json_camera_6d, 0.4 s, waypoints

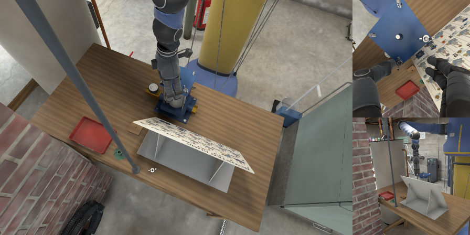R -35 -119 761, -5 41 91, 36 86 -37, 76, tips 0 -50 177, 15 49 178, -15 48 178. Base. Camera 900, 6 -41 -91
{"arm": {"position": [-0.035, -0.119, 0.761], "rotation": [0.931, -0.310, 0.193, 0.362, 0.855, -0.371], "gripper": 0.076, "thumb": [0.000, -0.050, 0.177], "index": [0.015, 0.049, 0.178], "middle": [-0.015, 0.048, 0.178]}, "base": [0.000, 0.000, 0.000]}

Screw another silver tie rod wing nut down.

{"arm": {"position": [-0.014, -0.112, 0.760], "rotation": [0.931, -0.310, 0.195, 0.362, 0.855, -0.372], "gripper": 0.076, "thumb": [0.000, -0.050, 0.177], "index": [0.015, 0.048, 0.178], "middle": [-0.015, 0.049, 0.178]}, "base": [0.000, 0.000, 0.000]}
